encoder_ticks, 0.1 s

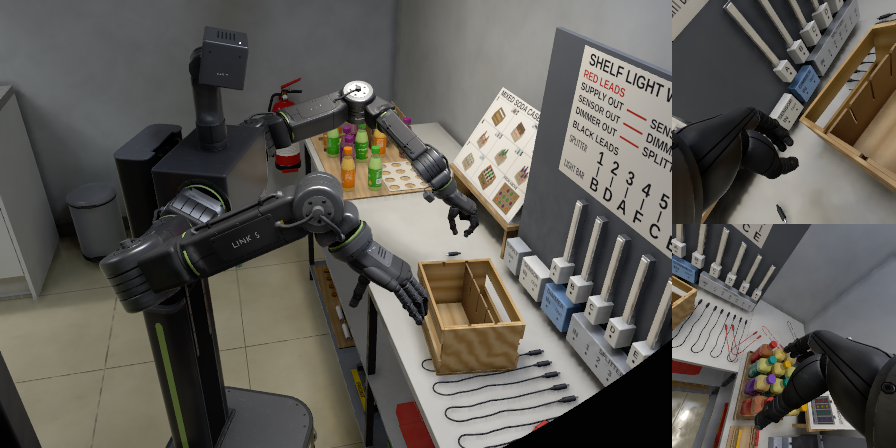R joints 153 72 -128 90 98 -78 15, 499 -443 1252, 0 0 -100, 100 -1 0, 81, tips 13 -10 103, 18 89 104, 3 90 105, -11 90 102, -24 88 86. L joints 106 41 -119 93 66 -50 65, 624 196 1000, 0 0 -100, -100 -1 0, 14, tips 13 -26 105, 19 -53 105, 6 -53 105, -8 -34 55, -18 -33 50. Torso joints 749. Base. Camera 561 -1111 1806, -17 83 -52, 98 20 -1
3794,2869,597,3070,3161,1162,2215,81,13,-10,103,18,89,104,3,90,105,-11,90,102,-24,88,86,3252,2518,696,3104,2800,1482,2789,14,13,-26,105,19,-53,105,6,-53,105,-8,-34,55,-18,-33,50,749,0,0,2048

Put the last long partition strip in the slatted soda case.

3795,2869,597,3072,3160,1161,2216,81,13,-10,103,18,89,104,3,90,105,-11,90,102,-24,88,86,3252,2519,696,3105,2800,1482,2789,15,13,-26,105,19,-53,105,6,-53,105,-9,-34,55,-18,-33,51,749,-3,35,2059
